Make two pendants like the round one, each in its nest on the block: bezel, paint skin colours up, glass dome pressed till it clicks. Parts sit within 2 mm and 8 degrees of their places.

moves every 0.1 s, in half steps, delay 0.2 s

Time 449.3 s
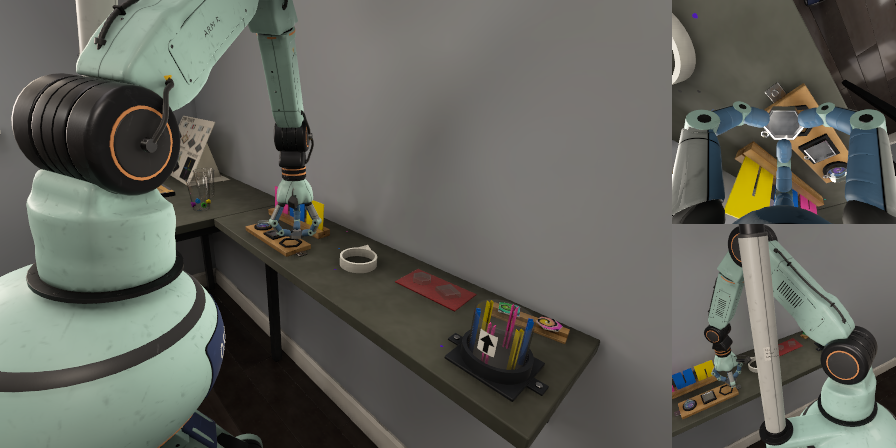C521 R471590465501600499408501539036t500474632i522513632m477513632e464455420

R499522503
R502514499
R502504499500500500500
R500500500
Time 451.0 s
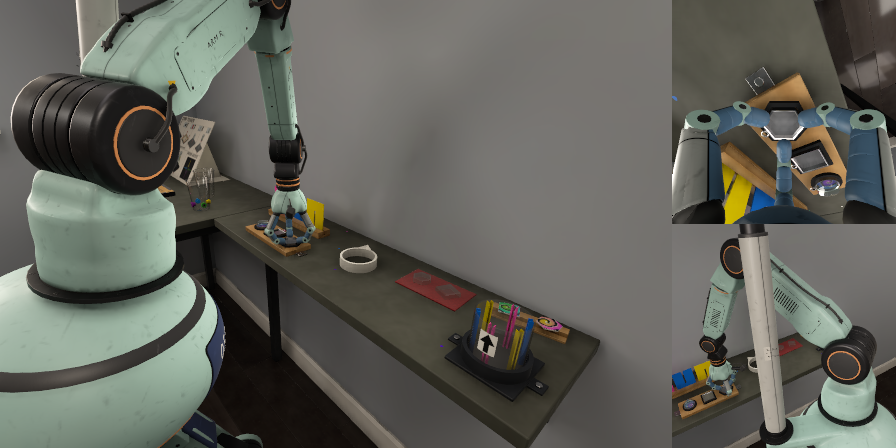C521 R469597467500600500406500534036t500474632i522513632m477513632e464460424

Rt500501499i499499499m502499499
Rt500499500i501501500m499501500
Rt500497500i502501500m497501500
hold
Ri502501500m498501500
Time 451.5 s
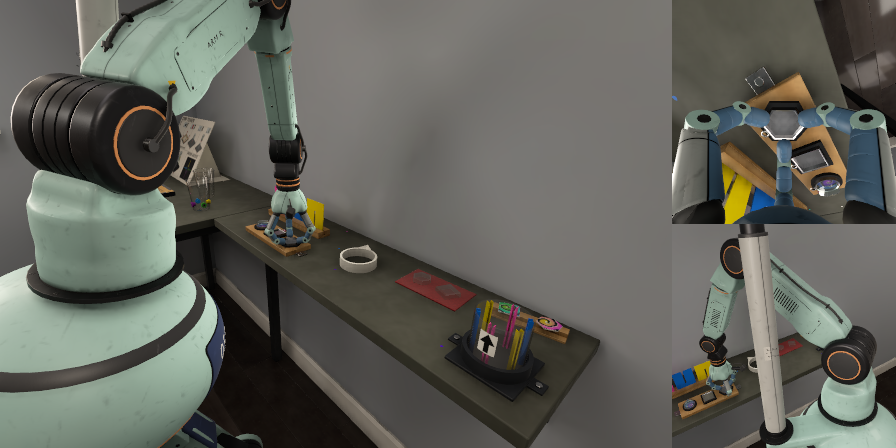C521 R469597467500600500406500534036t500474632i522513632m477513632e464460424

hold
R500498500i501501500
R500492500
R500488500
R500486500
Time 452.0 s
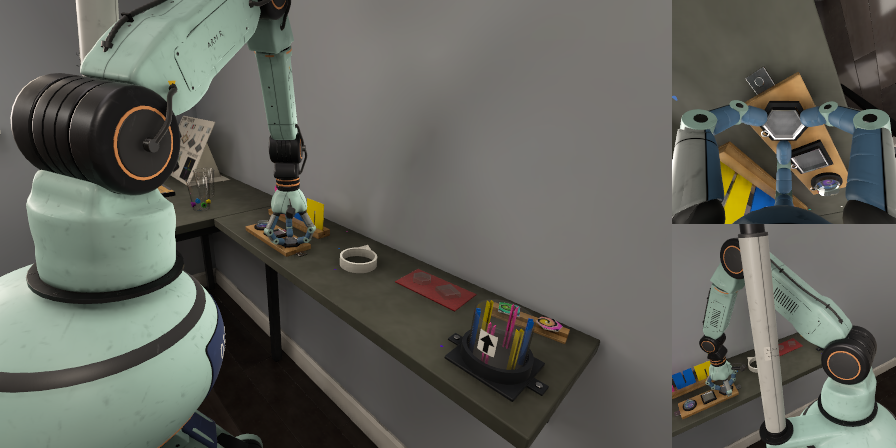C521 R469597467500600500406500534042t500471632i525514632m475514632e464460423

hold
hold
hold
R506488495t500498500i503501500m498501500
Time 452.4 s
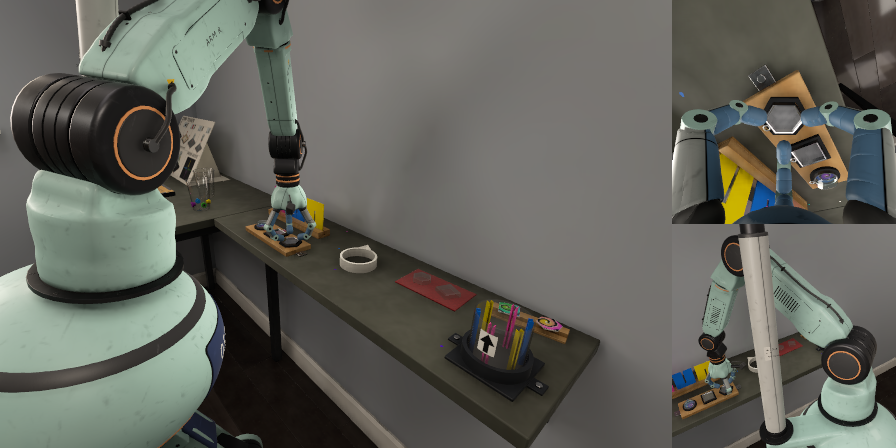C521 R469595467500600500406500534042t500471632i525515632m475514632e464458422

R516474487
R541454470t500498500
R566440454
R589452437502500499500
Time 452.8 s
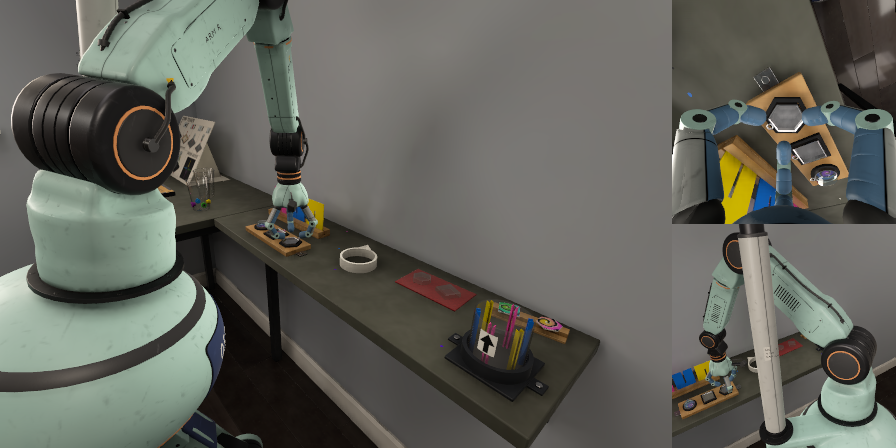C521 R471592466500600500406500534045t500470632i527515632m474515632e464456420

R601474426
R605492425
R609498423499500498500
R608502421
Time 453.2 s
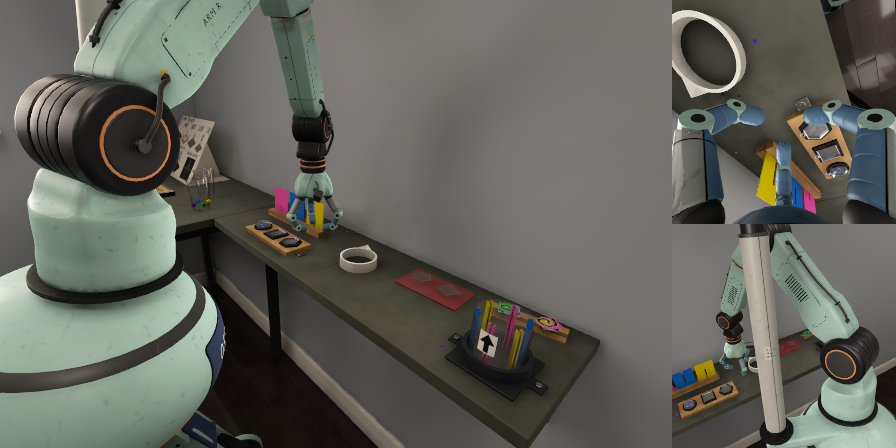C521 R492582452500600501406500534047t500469632i528516632m473515632e475447405

R607500424
R607500424
R609502423500500496500
R607502424
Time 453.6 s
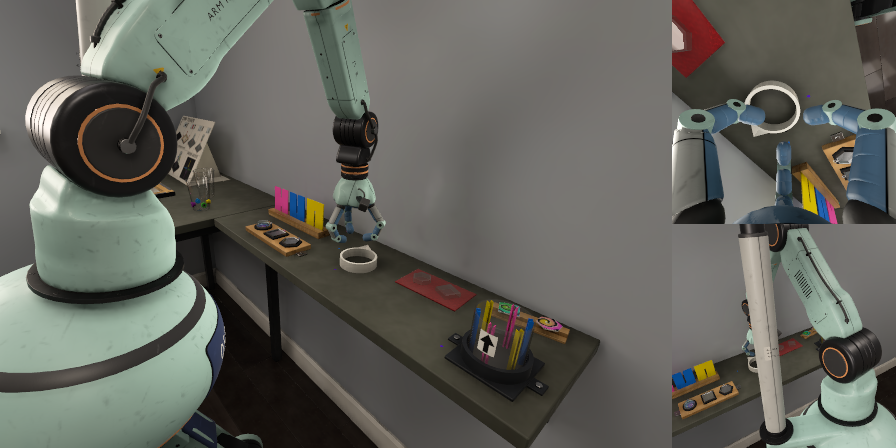C521 R513582437500600502406500534047t500469632i528516632m473515632e483447398

R607500424
R607500424
R607500424
R606502422499498498500
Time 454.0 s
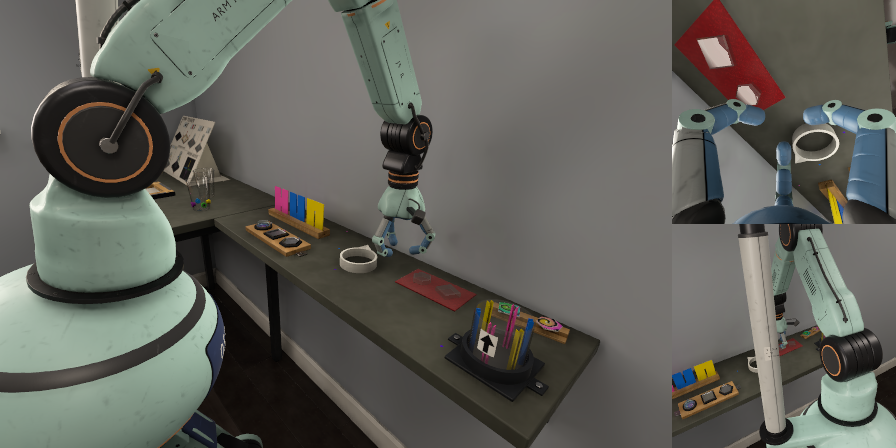C521 R540582419501600502406500534047t500469632i528516632m473515632e497452386

R608500421500498496500
R607500424
R603500426
R605502425
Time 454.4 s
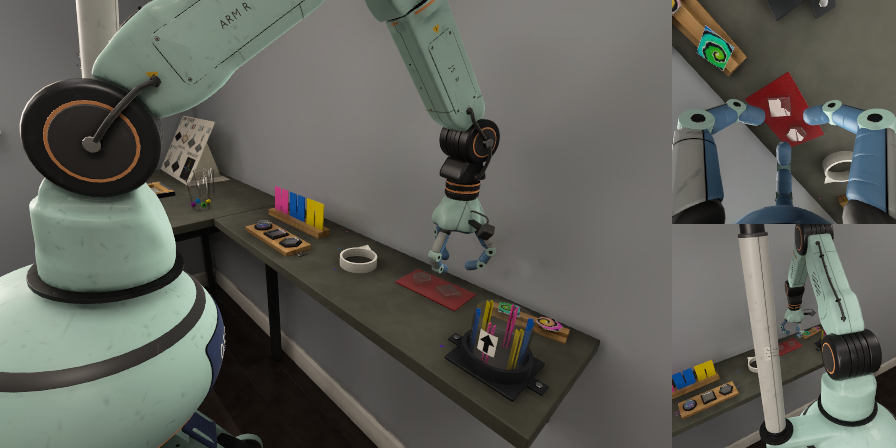C521 R561583405502600503406501533047t500469632i528516632m473515632e504457380

R605504425
R590512435501500497500
R575526445
R544544468
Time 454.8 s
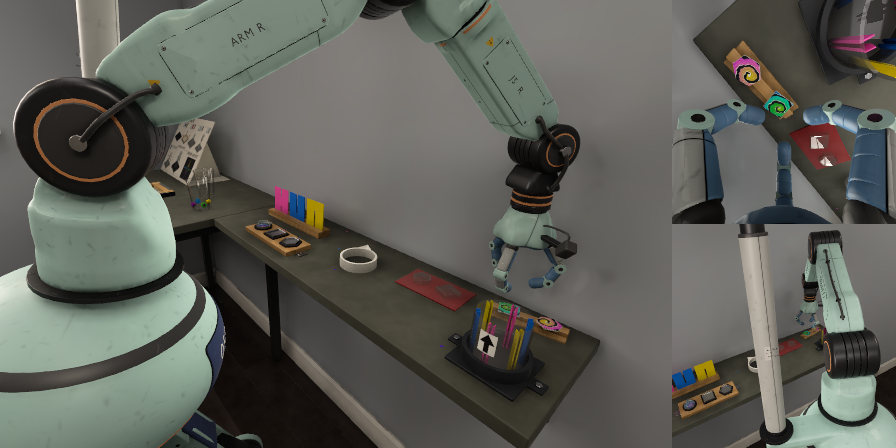C521 R587583387503600503406501533047t500469632i528516632m473515632e517472369

R522556486
R509546495
R502528499
R500512500
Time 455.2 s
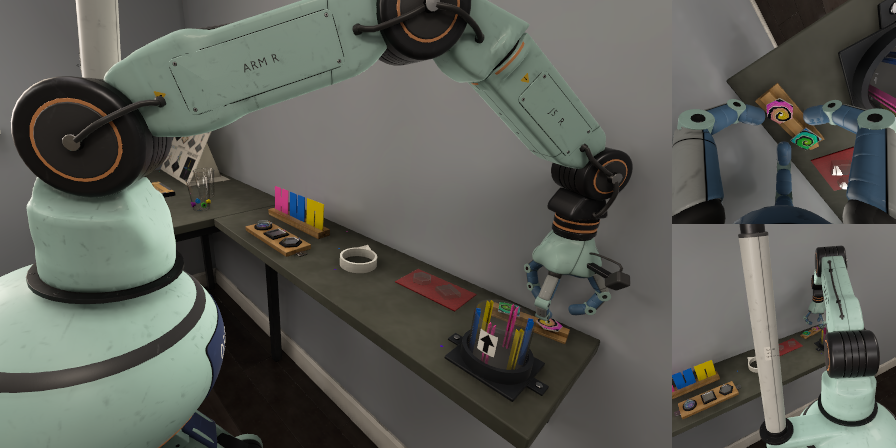C521 R595593381503600503406502533047t500469632i528516632m473515632e522483367

hold
hold
hold
R501506506499502498500
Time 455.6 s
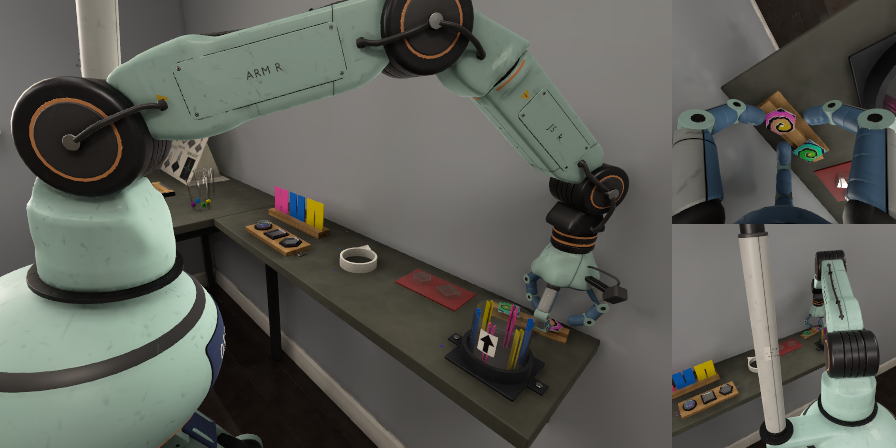C521 R596595381504600503406502533047t500469632i528516632m473515632e522484367

R503514510499504498500
R502514508
R502508504
R500506500
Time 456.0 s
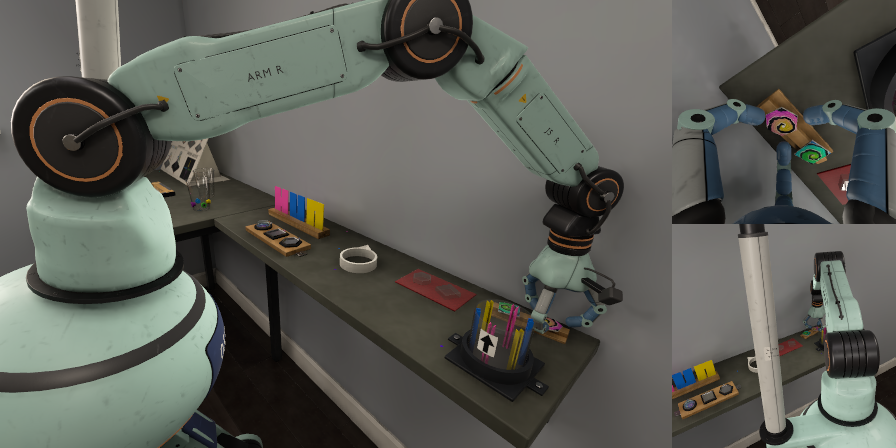C521 R596597382504600503406503535047t500469632i528516632m473515632e522485368

R500506500
R500506500
R500506500
hold
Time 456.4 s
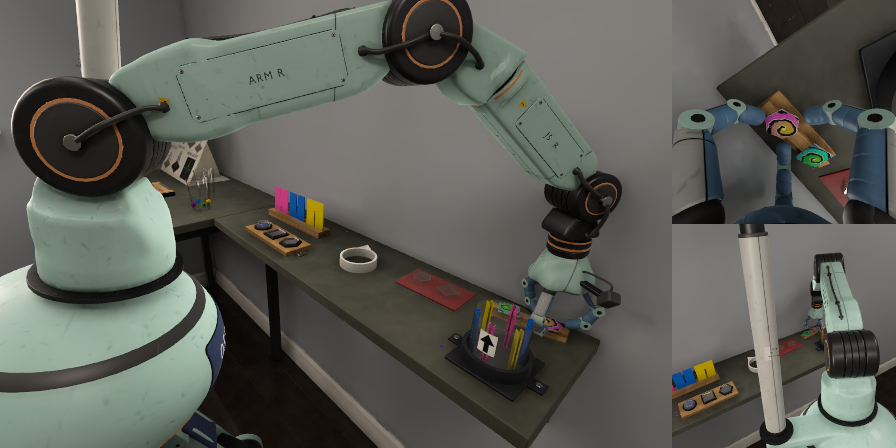C521 R596599382504600503406503535047t500469632i528516632m473515632e523486368

R500502500
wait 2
Rt500504500i496498500m504498500
hold
Rm504498500
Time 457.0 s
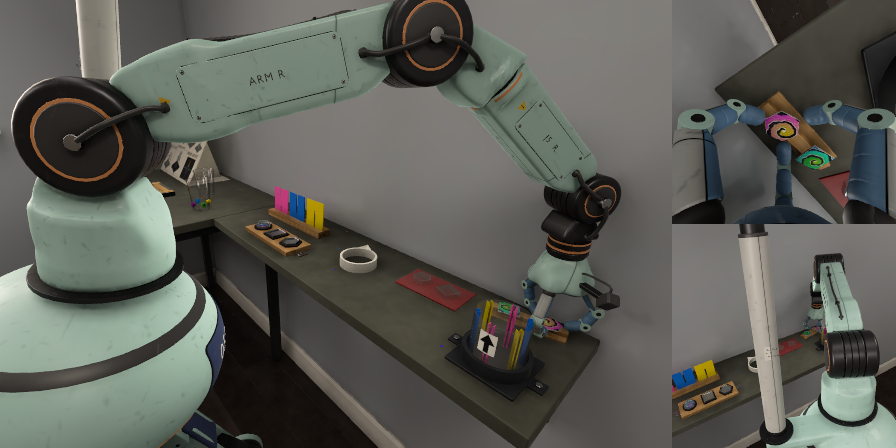C521 R596599382504600503406503535047t500469632i528515632m473515632e523487368

Rt500505500i496498500m504498500
Rt500502500m500500501
Rt500499500i496498500m499500500
Rt500500499i498499499m502499498
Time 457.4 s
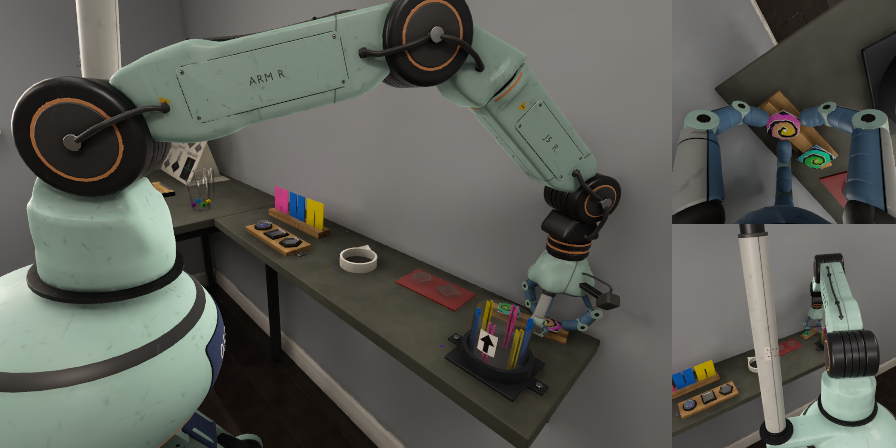C521 R596599382505600503406503535037t500474633i523513632m476514633e523487368

Rt500501499i498499499m504498498
hold
hold
R500490500
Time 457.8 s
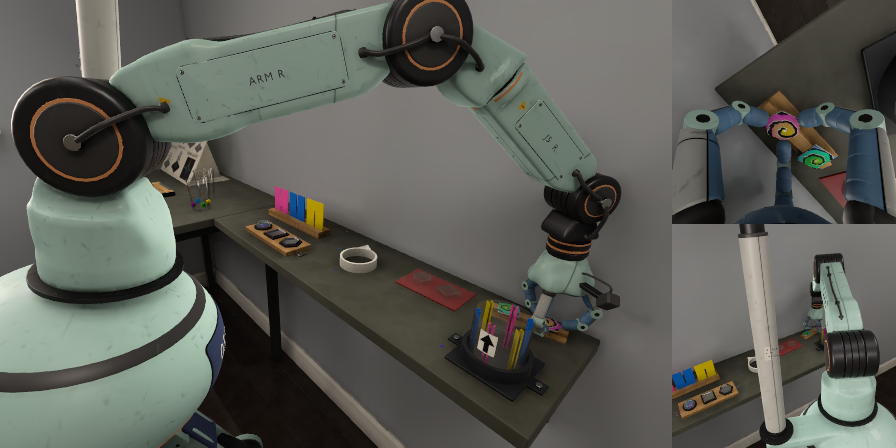C521 R596599382504600503406503535037t500473632i522512632m476513632e523487368

R498476501m502499499
R495454503t500502499i498499499m502499500
R485440510501502502500
R462450527501506502500
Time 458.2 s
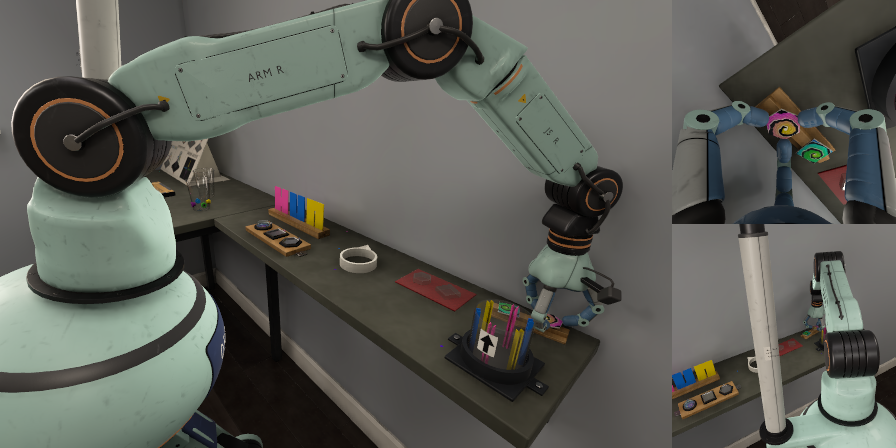C521 R596596382504600503406503535036t500473632i522512632m478513632e522485368

R437474547500510500500
R414490563498512501500
R401498570499512503500
R393500576501512502500
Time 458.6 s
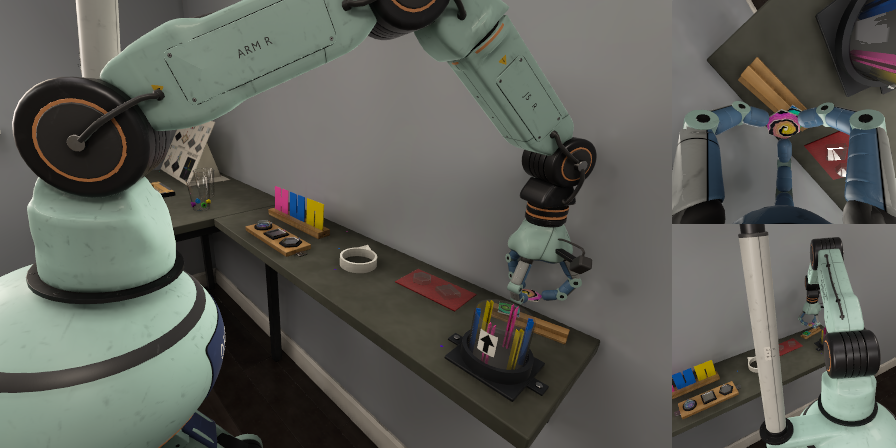C521 R585587389505600503408503540036t500473632i522513632m478513633e517472371

R391500577501514502500
R391498577499514503500
R393500576499514503500
R393500576502512504500
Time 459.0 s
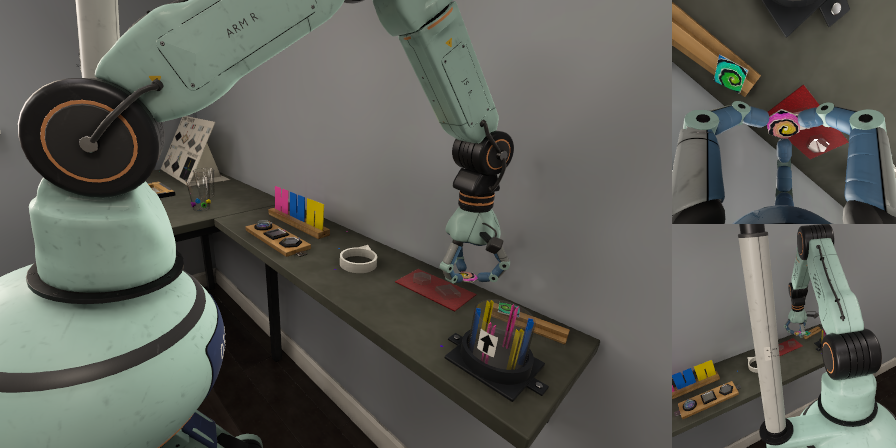C521 R561587405504600502413503549036t500473632i522513632m478513633e507461380

R392500575502512504500
R392500575499514503500
R391500577499514503500
R391500577502514504500
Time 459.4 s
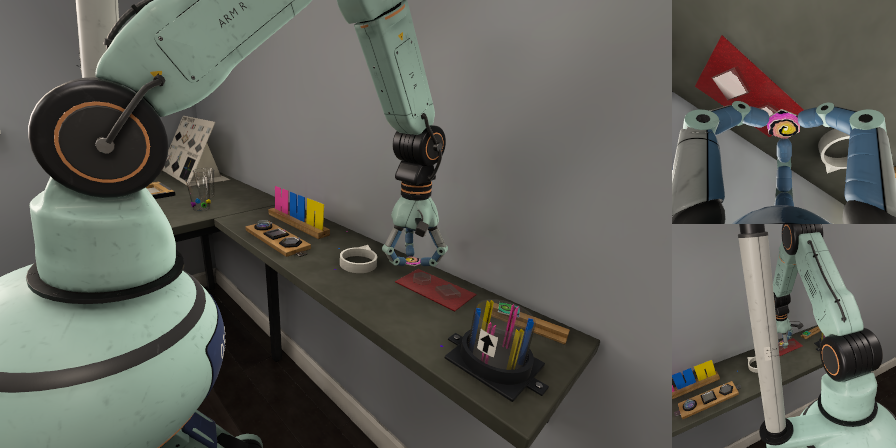C521 R534587423503600501419502558036t500473632i522513632m478513633e494453392

R393500576502514504500m501498499
R393500576501514502500
R393500576501514502500
R391500577502514504500
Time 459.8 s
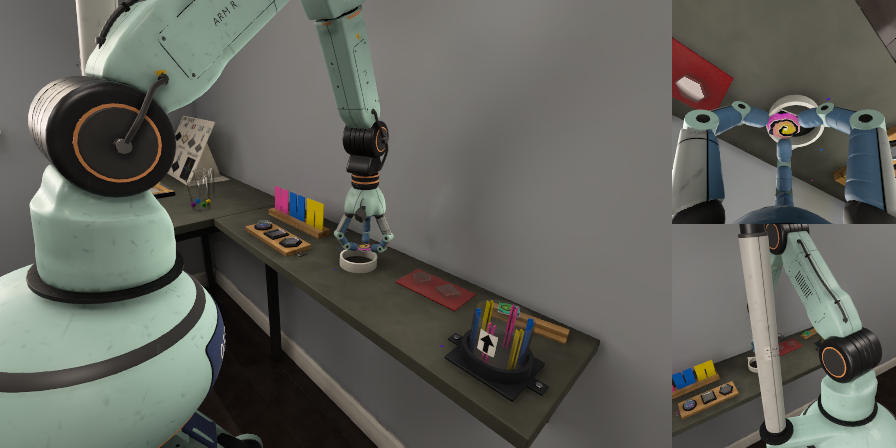C521 R513587437502600500424502565036t500473632i522513632m478513633e486450399

R394502574500514504500
R394500574500514504500
R397500574502512504500
R408502566501512502500
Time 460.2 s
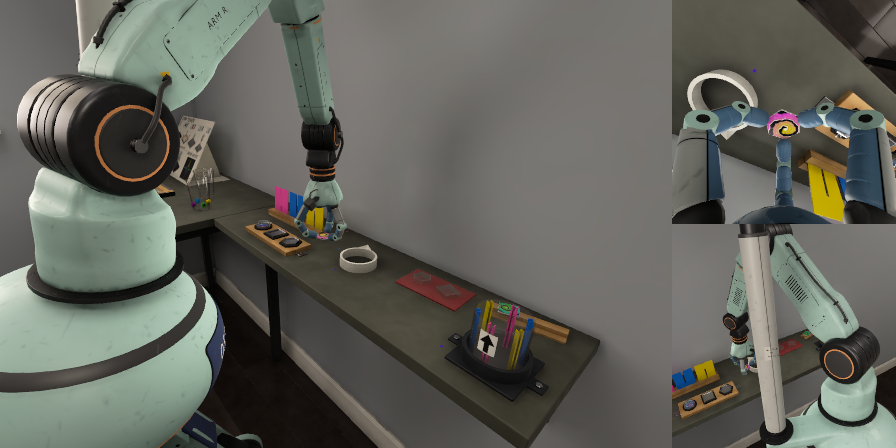C521 R486587455501600500433501574036t500473632i522513632m477513633e472450411

R424506553501510502500
R452522534501506502500t500503499i499498499
R477538517501504502500
R494536505
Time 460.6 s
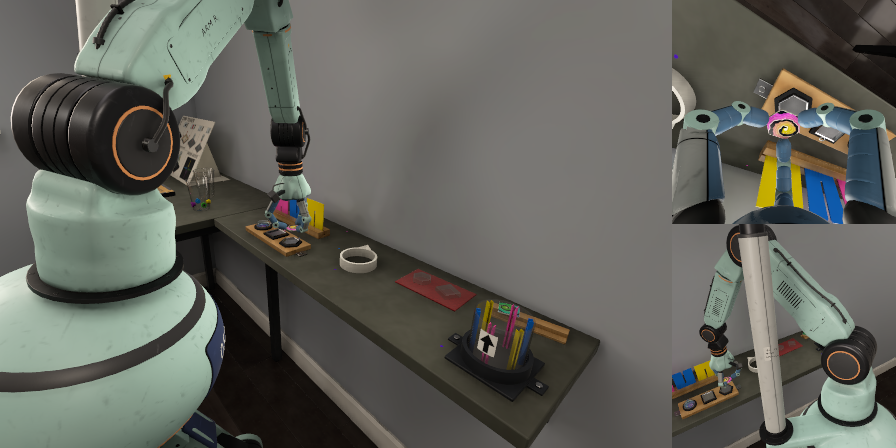C521 R470588466501600500438501578036t500473632i522513632m477513633e464452417

R500524500501500502500
R500512500t500501500i498500500m503499499
R500504500
Rt500503501i497499501m504499501
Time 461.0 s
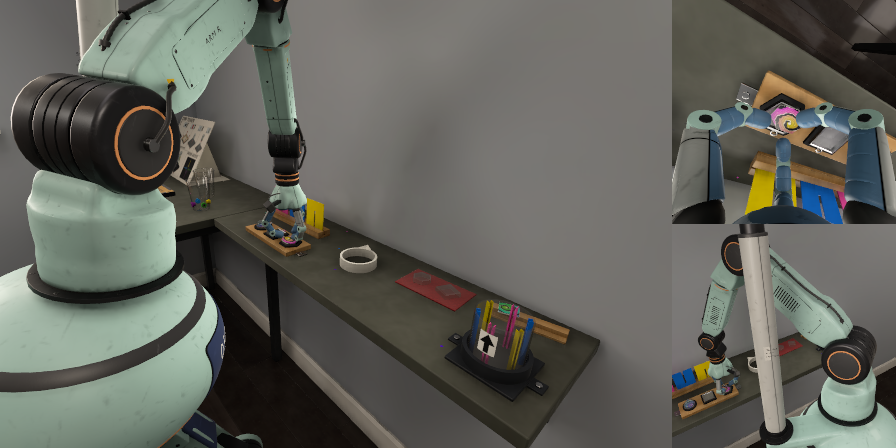C521 R469595467500600500439500579032t500476631i521511631m478512632e463457422

Rt500503501i497499501m503499501
Rt500504501i497498501m503498501
R500500500t500504501i496498501m504498501
Ri496498500m504498500
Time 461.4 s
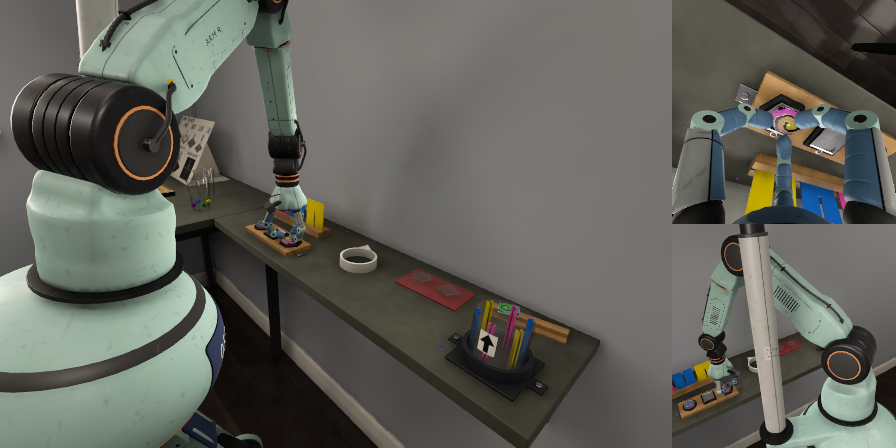C521 R469595467500600500439500579026t500479632i518510632m482510632e464458422

Rt500504500i496498500m504497500
Rt500504500i495498500m505497500
Rt500504500i496498500
Rt500504500i496497500m505498500
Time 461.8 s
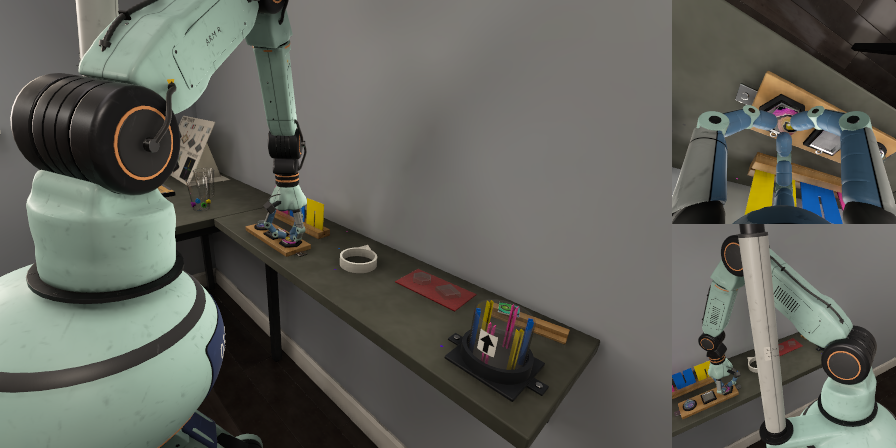C521 R469595467500600500439500579015t500484633i513508633m487507633e464458422

Rt500505500i496497500m505497500
Rt500505500i496497500m505497500
Rt500505500i495498500m505497500
Rt500490500i509505500m490506500
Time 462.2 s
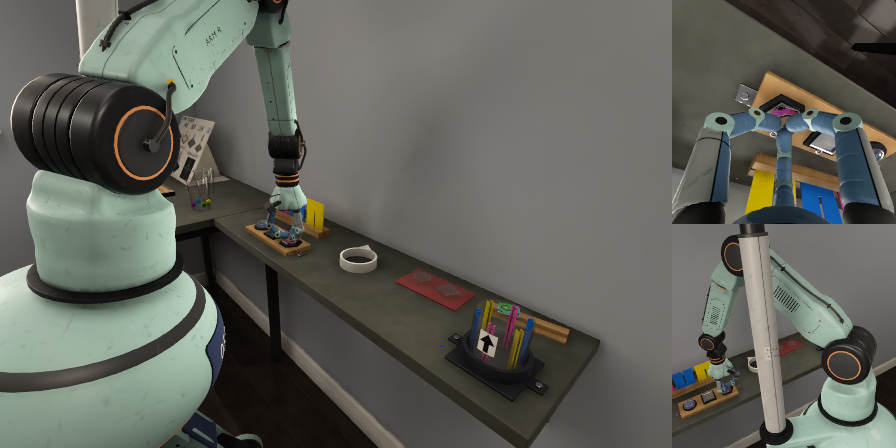C521 R469595467500600500439500579003t500490633i509505633m493504633e464458422

Rt500480500i520512500m479512499
Rt500479500
hold
hold
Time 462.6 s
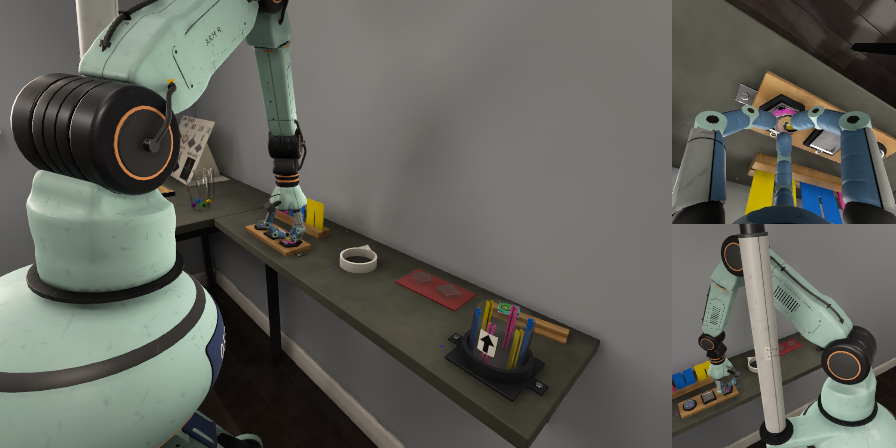C521 R469595467500600500439500579028t500477633i519511633m481511633e464458422

hold
hold
Rt500500499
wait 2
R501500502499500498500
R501502506500500496500
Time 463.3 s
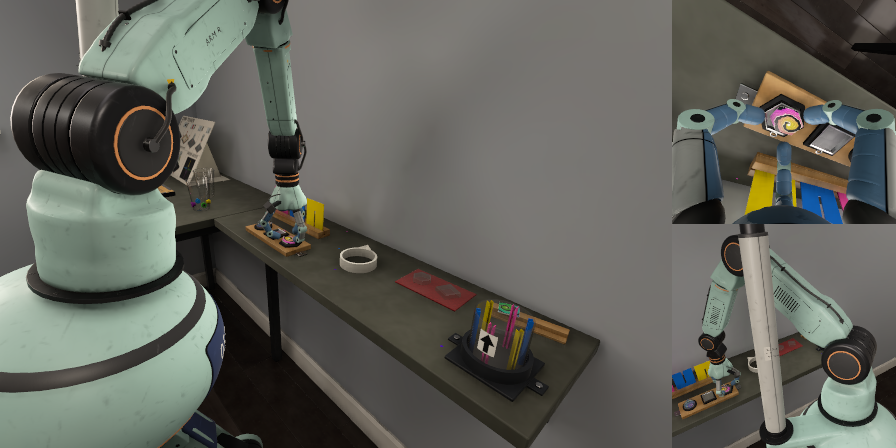C521 R469595467500600500439500579047t500469632i528516633m473516633e464458422

R498502510503500492500
R499504512503500492500
R501506511
R504506507
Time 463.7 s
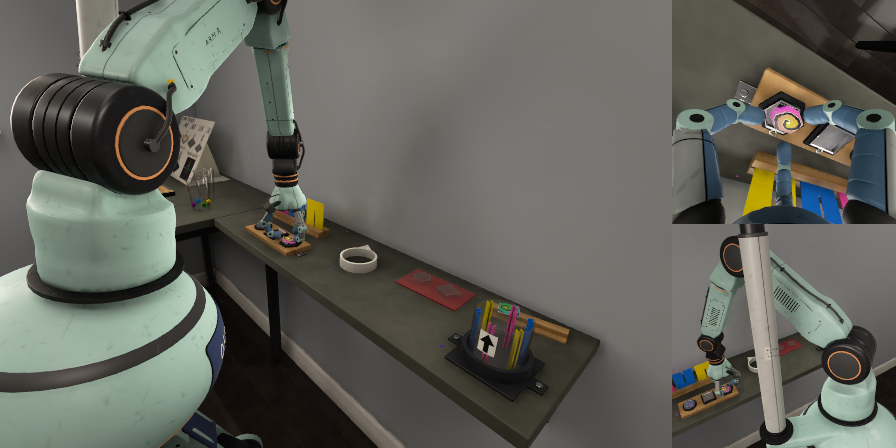C521 R469595468504600501439502579048t500468632i528516633m473516633e462458423

R507504505
R509500504
R509500504
R509500504
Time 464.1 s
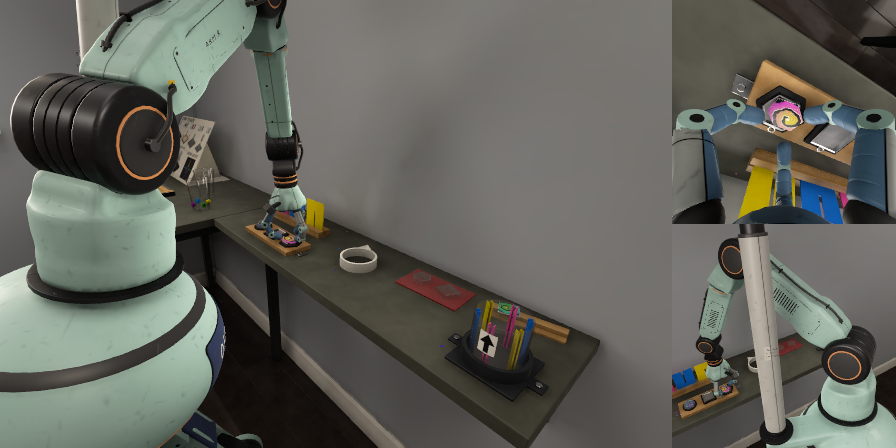C521 R470596470505600501439502579048t500468632i528516633m473516633e462459424

R508500503
R508500503
hold
R503500501
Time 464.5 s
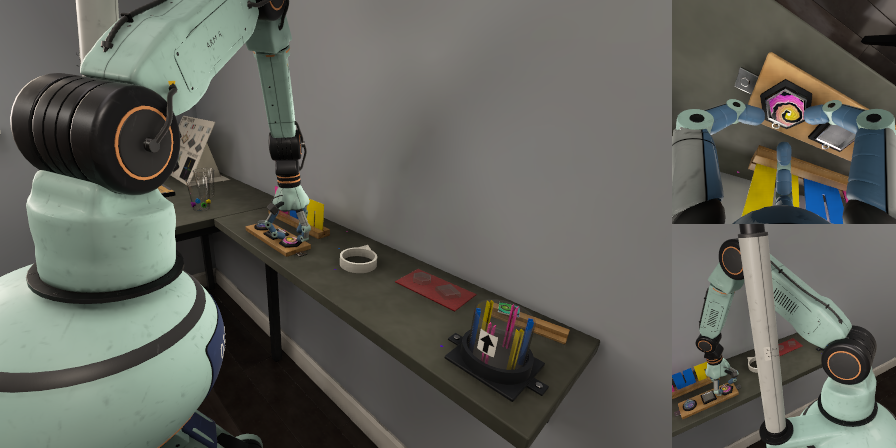C521 R472596471505600501439502579048t500468632i528516633m473516633e463460424

hold
hold
R500490500
R500476500
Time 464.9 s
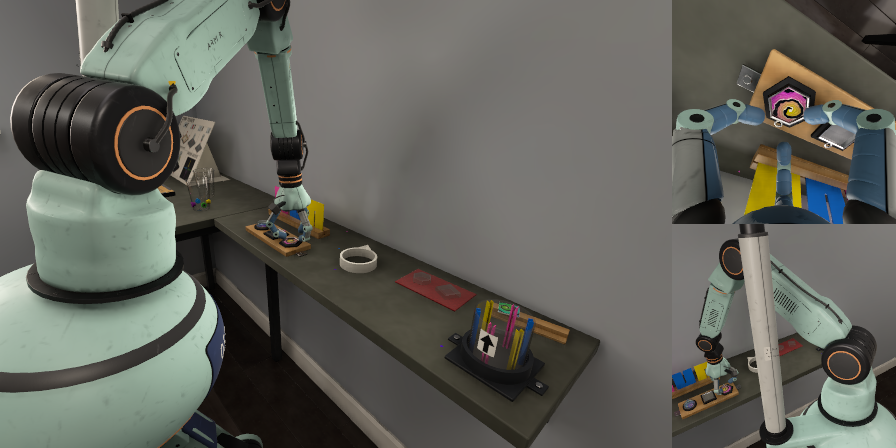C521 R472596471505600501439502579048t500468632i528516633m473516633e464460424

R504454495
R511440487498498501500
R532452470498494501500
R553474450498490501500
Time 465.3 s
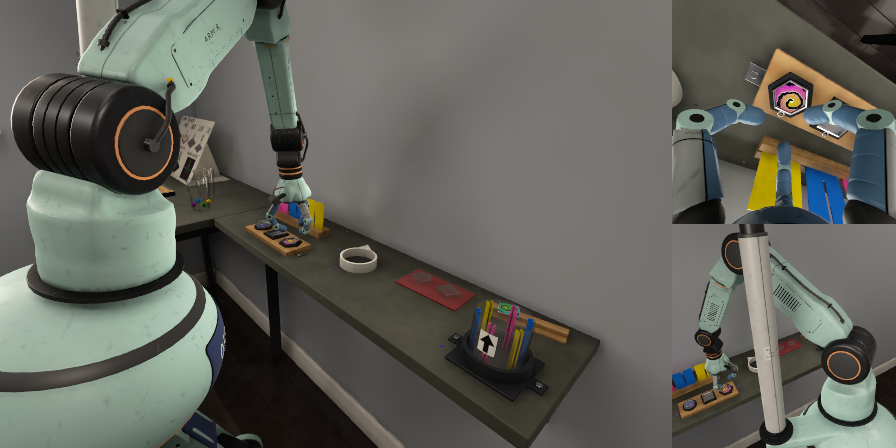C521 R473589470505600501439502579048t500468632i528516633m473516633e463456421

R571490433500486500500
R584496420500484500500
R592500413498484501500
R595500414498484501500
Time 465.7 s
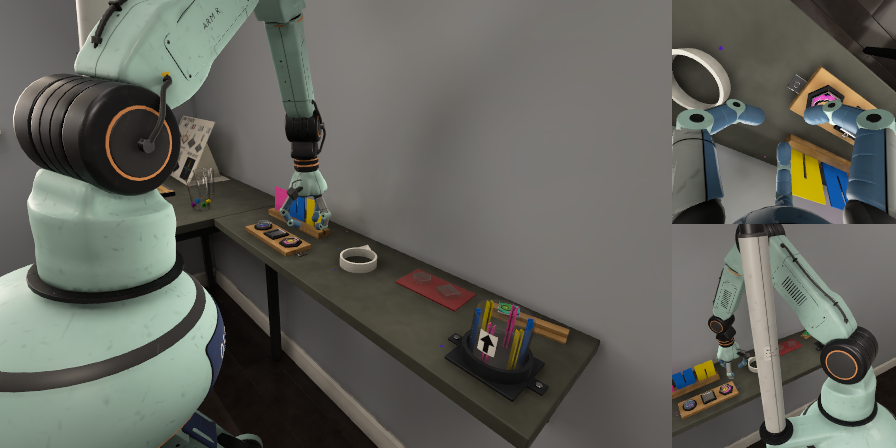C521 R486584459504600501432502573048t500468632i528516633m473516633e468449412

R594500417498484501500
R597500418497484499500
R602500419497484499500
R604500423498484501500
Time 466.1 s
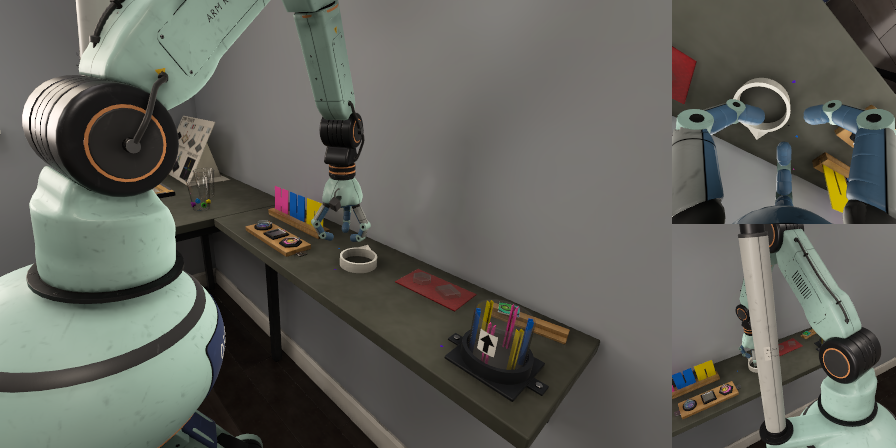C521 R507584441502600501424501565048t500468632i528516633m473516633e479447402

R606500422498484501500
R607500424497482499500
R607500428497482499500
R612500430499484498500
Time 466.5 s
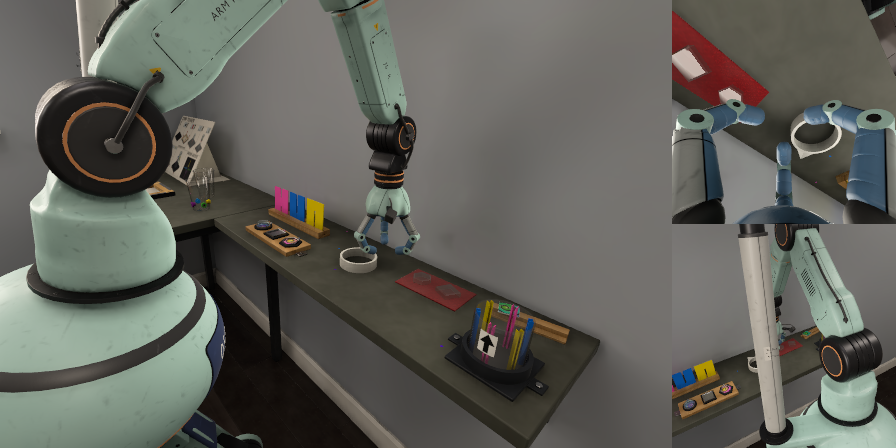C521 R530583424501600501416500555048t500468632i528516633m473516633e490449392

R615500431499484498500
R613500432497484499500
R616500432498484501500
R613502436498484501500
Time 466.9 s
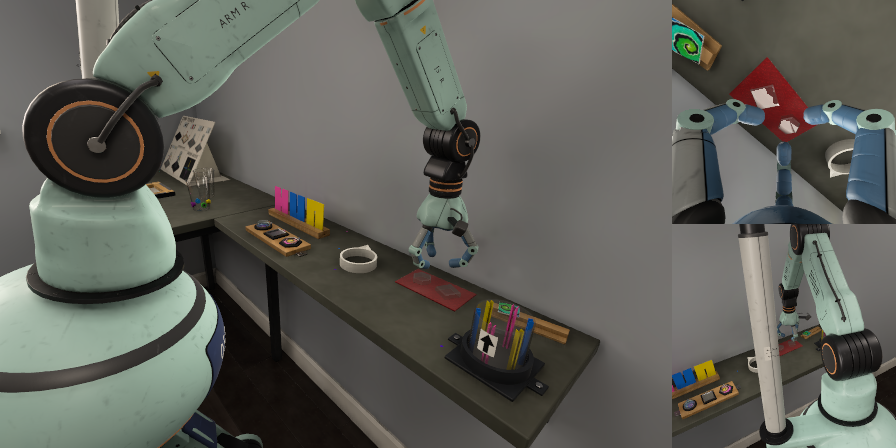C521 R558583408501600501409500543048t500468632i528516633m473516633e504457382

R598508446497486499500
R580520458499488498500
R551538473499492498500
R525552487
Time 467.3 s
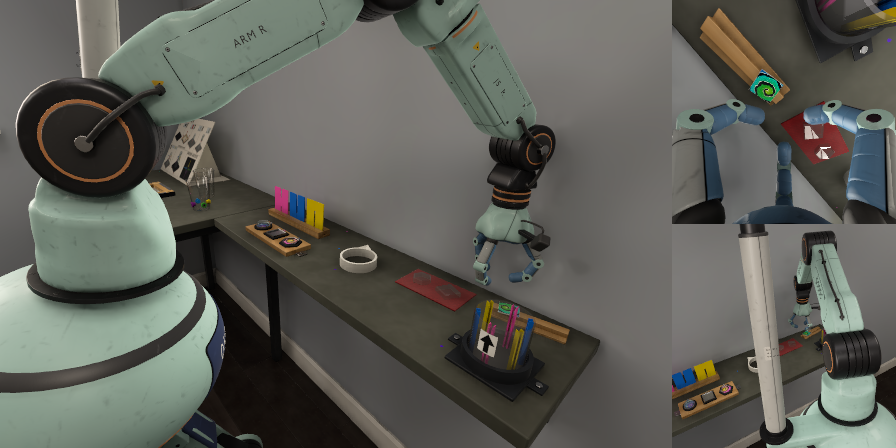C521 R578585397499600500406499533048t500468632i528516633m473516633e512467377

R507542496
R500526500
R499512503
hold
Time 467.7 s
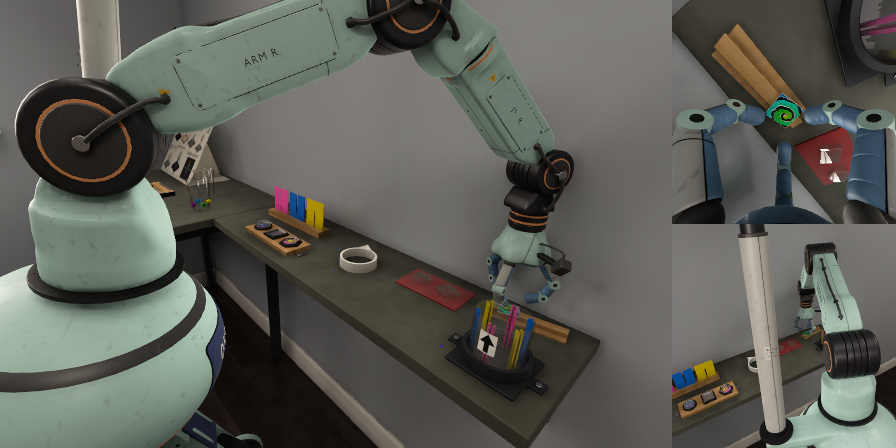C521 R583594394500600500405500531048t500468632i528516633m473516633e518477376

hold
hold
R499504498500498500500
R499510498
R499512498
